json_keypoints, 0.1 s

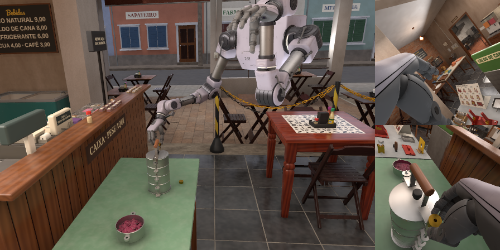R 450 -384 1025, 0 28 -96, 100 0 0, 20, tips 14 29 124, 22 65 125, 5 63 125, -11 40 66, -27 38 59. L 566 291 1588, 57 5 -82, -82 -2 -57, 96, tips 15 12 123, 26 -105 124, 5 -106 125, -16 -106 122, -40 -102 103. Base. Camera 1230 826 1601, -60 -73 -31, -77 64 -3
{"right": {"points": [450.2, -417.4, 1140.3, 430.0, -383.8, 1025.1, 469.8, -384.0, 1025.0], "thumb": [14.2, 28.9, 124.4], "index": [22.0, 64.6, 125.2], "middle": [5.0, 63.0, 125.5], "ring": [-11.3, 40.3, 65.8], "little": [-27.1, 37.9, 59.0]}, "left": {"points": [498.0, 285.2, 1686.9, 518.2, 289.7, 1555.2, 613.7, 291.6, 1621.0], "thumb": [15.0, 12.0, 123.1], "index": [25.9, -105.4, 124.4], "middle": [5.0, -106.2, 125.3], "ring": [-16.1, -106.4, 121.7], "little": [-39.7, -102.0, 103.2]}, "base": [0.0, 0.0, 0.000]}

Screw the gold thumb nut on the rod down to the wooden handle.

{"right": {"points": [436.9, -413.0, 1139.3, 439.4, -377.7, 1024.1, 459.9, -386.4, 1024.0], "thumb": [17.2, 50.9, 116.4], "index": [21.0, 52.6, 121.2], "middle": [5.0, 54.0, 120.4], "ring": [-11.3, 40.3, 62.9], "little": [-27.1, 37.9, 57.0]}, "left": {"points": [497.8, 285.2, 1687.2, 517.8, 289.9, 1555.5, 613.4, 291.7, 1621.2]}, "base": [-0.1, 0.0, 0.000]}
